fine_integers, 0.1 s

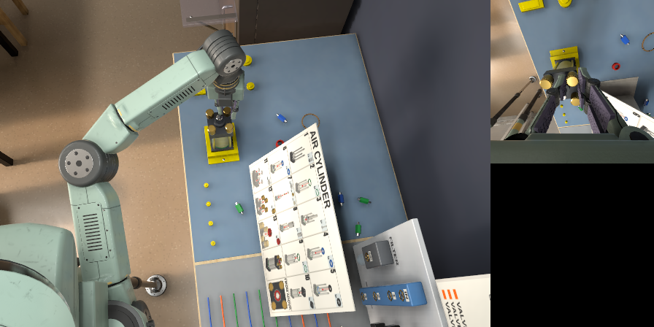R 506 504 1003, 0 0 -100, 99 -16 0, 20. Base. Camera 466 32 1938, 7 32 -95, 99 -14 2
50626,50450,100268,23938,20303,-27,1957,0,0,0

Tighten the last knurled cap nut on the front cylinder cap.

50687,50370,100269,28437,13308,-47,1266,-4,19,1
